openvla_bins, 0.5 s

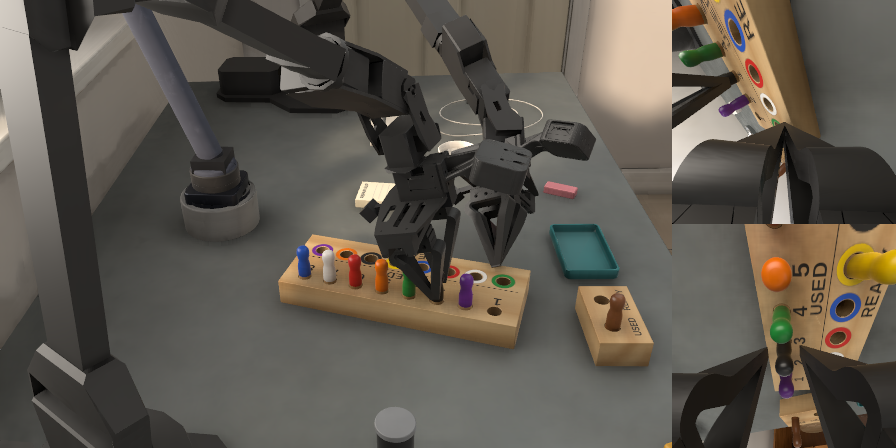R 106 59 727, 29 86 42, 36 -51 78, 28. L 180 36 783, -5 92 -39, 60 34 72, 0. Camera 494, -5 -85 -53

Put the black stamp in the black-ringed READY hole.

128 132 130 128 128 128 78 128 128 128 128 128 128 0
